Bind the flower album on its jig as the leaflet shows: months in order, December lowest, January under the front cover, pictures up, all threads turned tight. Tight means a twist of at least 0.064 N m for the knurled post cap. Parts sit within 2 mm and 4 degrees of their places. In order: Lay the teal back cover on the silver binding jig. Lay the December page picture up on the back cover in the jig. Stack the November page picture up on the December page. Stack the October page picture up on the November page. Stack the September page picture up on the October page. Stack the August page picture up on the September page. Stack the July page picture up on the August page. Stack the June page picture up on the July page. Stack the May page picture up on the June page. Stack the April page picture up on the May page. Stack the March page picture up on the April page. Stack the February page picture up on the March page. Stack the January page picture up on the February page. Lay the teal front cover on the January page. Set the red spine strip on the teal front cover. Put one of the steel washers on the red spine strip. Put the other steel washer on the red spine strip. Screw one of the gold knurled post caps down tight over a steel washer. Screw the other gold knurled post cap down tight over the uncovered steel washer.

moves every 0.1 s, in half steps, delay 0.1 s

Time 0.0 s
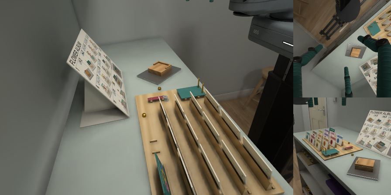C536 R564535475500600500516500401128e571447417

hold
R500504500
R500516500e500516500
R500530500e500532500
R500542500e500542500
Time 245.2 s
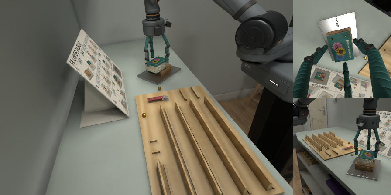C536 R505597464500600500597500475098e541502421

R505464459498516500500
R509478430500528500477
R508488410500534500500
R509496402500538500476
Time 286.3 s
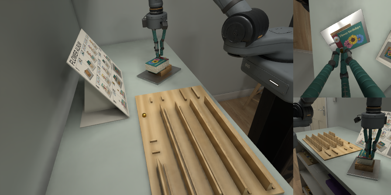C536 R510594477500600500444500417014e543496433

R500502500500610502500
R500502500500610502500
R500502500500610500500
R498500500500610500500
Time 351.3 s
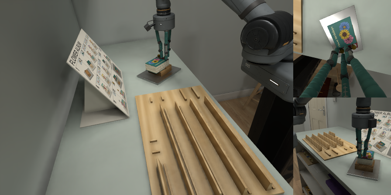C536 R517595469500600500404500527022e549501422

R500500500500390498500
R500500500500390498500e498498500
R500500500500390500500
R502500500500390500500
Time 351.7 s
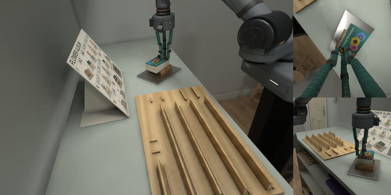C536 R517595469500600500421500438022e549500422

R500498500500390500500
R500500500500390500500
R500500500500390498500
R500500500500390498500
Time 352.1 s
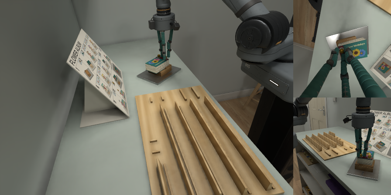C536 R517594469500600501482500402022e549498422

R500500502500390500500e500498502
R500500500500390500500
R500500498500390500500
R500502500500390498500
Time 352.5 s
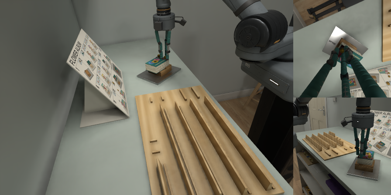C536 R517594469500600500561501421022e548497423

R500500502500390498500
R500500500500412500500
R500500500500446500500
R500500498500468500500
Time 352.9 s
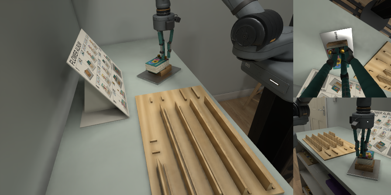C536 R517594469500600500599500486022e548495424

R500500500500476500500
R500500500500476500500
R500498500500474500500
R498500500500474500500e498480512
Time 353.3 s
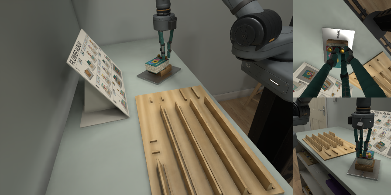C536 R517595469500600500600500508022e548494424

R498500500500476500500e498460529
R500502502500478500478e503458536
R504500501498486500500
hold
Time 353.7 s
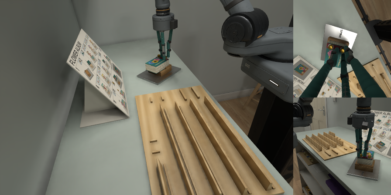C536 R517594469500600501596499526022e547488429

hold
hold
hold
R500500500500508500500
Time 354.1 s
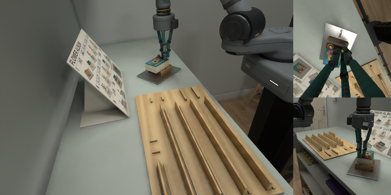C536 R517594469500600500596500528015e548487430

R500500500500546500500
R500500500500588500500
R500500500500606500500
R500500500500610500500
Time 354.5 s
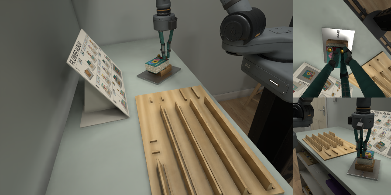C536 R517595469500600500599500484014e548488429

R500500500500610500500
R500500500500610500500
R500500500500610500500
R500500500500610500500
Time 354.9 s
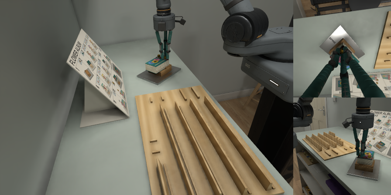C536 R517595469500600500563500423014e548489428

R500500500500610500500
R500500500500610500500
R500500500500610500500
R500500500500610500500
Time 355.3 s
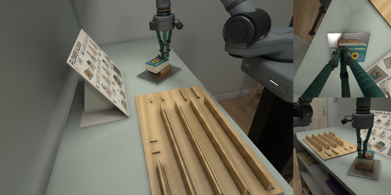C536 R517595469500600500485500401014e548490427

R500498500500610500500
R500498500500610500500
R500500500500610502500
R500500500500610502500
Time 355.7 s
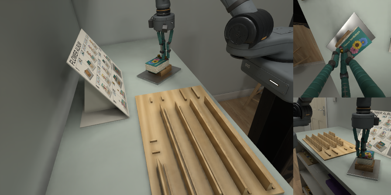C536 R517595469501600500417501444014e547491426

R498498500500610500500
R498498500500610500500
R500500500500610502500
R500500500502610502500e503514490
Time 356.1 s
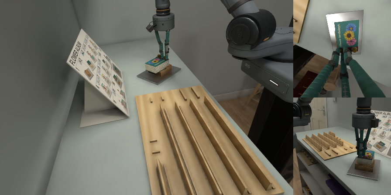C536 R517595469501600500406501534014e548493425

R500498500500610500500
R498498500500610500500
R500500502500610500500
R500500502502610502500
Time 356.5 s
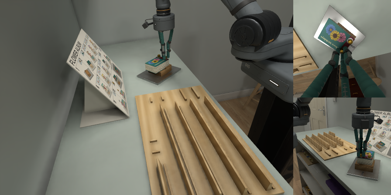C536 R517595469500600499462501592014e548495424

R500500500502610500500
R498498498500610500500
R498500500500610500500
R500500502500604500500
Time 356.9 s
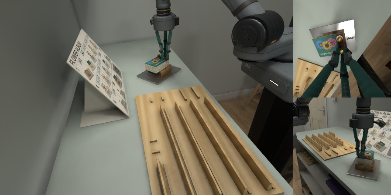C536 R517595469500600500543500590014e548496424

R500498500500574502500
R500498500500540500500
R500498500500524500500
R500500502500520500500
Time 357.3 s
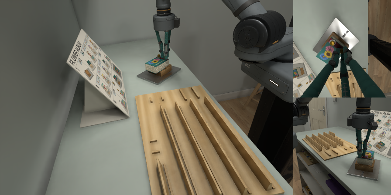C536 R517595469500600500580500561014e548497423

R500500500500520500500
R500498500500522500500
R500500500500522500500
R500500502500520500500
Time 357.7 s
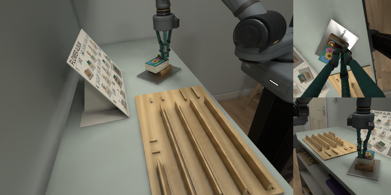C536 R517595469500600500587500549014e548497423

R496498503500520500500e503526490
R498498502500522500500
R500500500502516502500
hold
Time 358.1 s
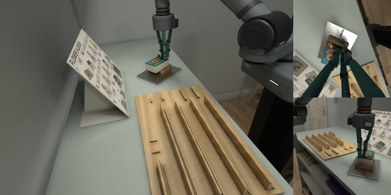C536 R517595469501600499594500533014e549504422

Re509532491
hold
hold
R500498502500500500510
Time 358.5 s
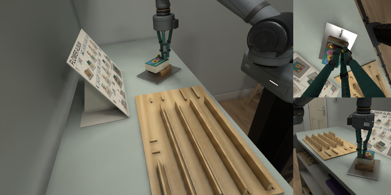C536 R517595469500600500595500532014e550508421

R500498502500500500508
hold
hold
hold
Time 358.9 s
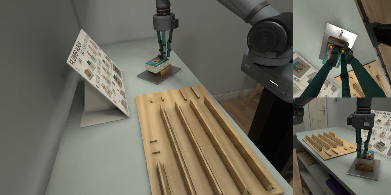C536 R517595469500600500595500532024e550507421

R500500498500474500500
R500500498500436500500
R498500500500414500500
R500500500500408500500
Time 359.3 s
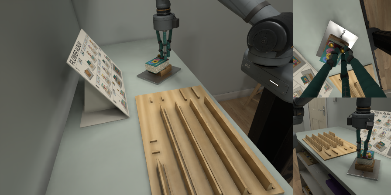C536 R517594469500600500585500552022e550507421

R500500500500408500500
R500500500500410500478
R500500500500436500500
R500500500500472500500
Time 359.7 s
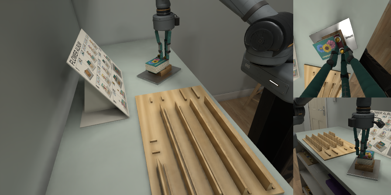C536 R517594469500600500532500595021e549505421

hold
hold
hold
hold
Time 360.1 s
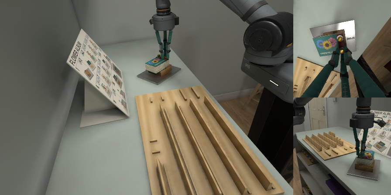C536 R517595469500600500520500598014e549504421

R500500500500518500500
R500500500500542500500
R500500502500554500500
R500500502500556500500e504512497
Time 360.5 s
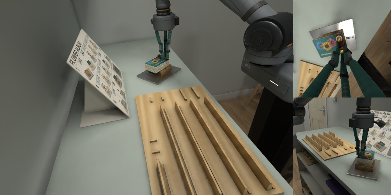C536 R517595469500600500534500594014e549505421

R500500502500548500500
R500500502502532502500
R498502502502516502500
hold
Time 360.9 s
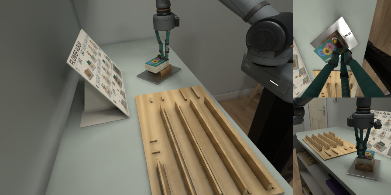C536 R517595469500600500563500578015e550506421

R498500502
hold
hold
R498500500500510500500
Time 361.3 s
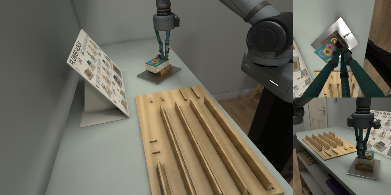C536 R517595469500600500565500576014e550506421

R498500500500526500500
R498500502500530500500
R500502502500524500500
R500502502500514500500
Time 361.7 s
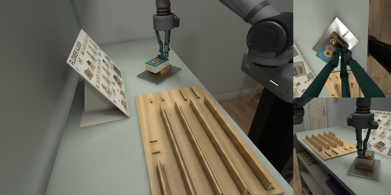C536 R517595469500600500577500563014e550506421

hold
hold
R498500502500496500500
R498500502500490500500
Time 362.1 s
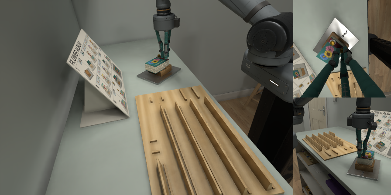C536 R517595469500600500578500563014e550507421

hold
hold
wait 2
R498500500500498500500
hold
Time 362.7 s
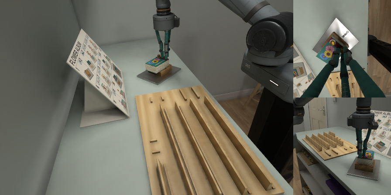C536 R517595469500600500576500565014e550506421

hold
R500500500500500500512
hold
hold
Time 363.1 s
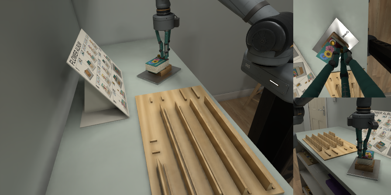C536 R517595469500600500576500565015e550506421

hold
hold
hold
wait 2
R500486500500500500503
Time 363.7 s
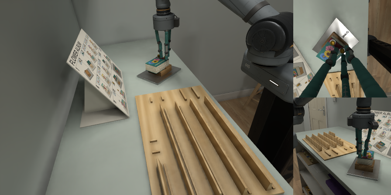C536 R517595469500600500576500565026e550506421

R500470500500498500514
R500460500500488500500
R500460500500478500519
R500462500500474500500
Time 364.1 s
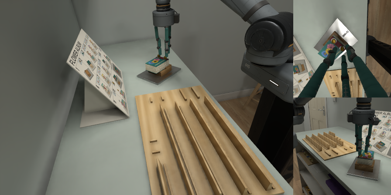C536 R517589469500600500573500568040e550504420

R500464500500472500514
R500464500500472500500
R500464500500474500516
R500466500500474500500
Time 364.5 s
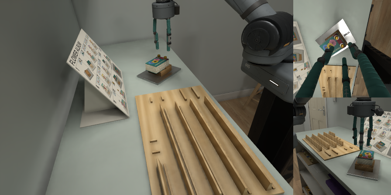C536 R517580469500600500555500583064e550498419

R500470500500478500500
R500482498500488500500
hold
hold
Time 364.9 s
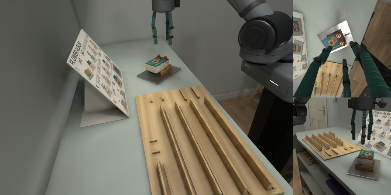C536 R517575469500600501544500590070e551496419

hold
hold
hold
hold
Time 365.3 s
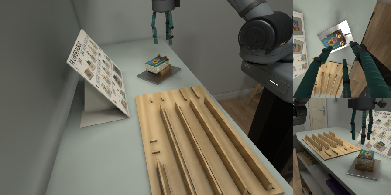C536 R517575469500600500544500590070e551496419

hold
hold
hold
hold
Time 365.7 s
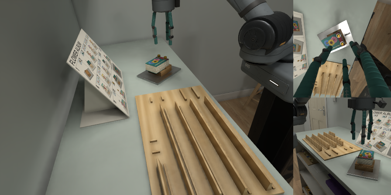C536 R517575469500600500544500590070e551496419

done
